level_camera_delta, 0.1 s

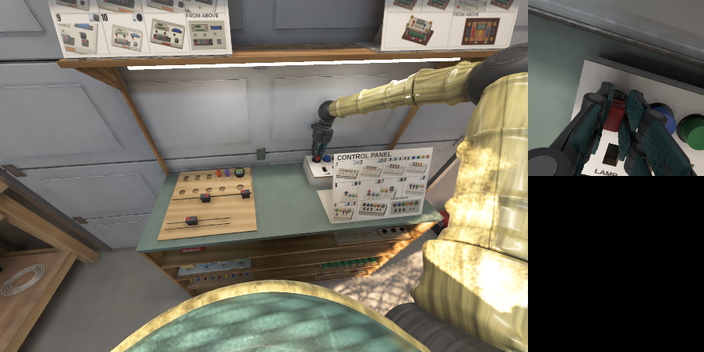R 280 561 751, -1 100 0, 99 1 10, 17. Base. Head -10 44. Camera 1519, 0 69 72, 100 0 0

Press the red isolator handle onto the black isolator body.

R501506499500500500491 B500500500
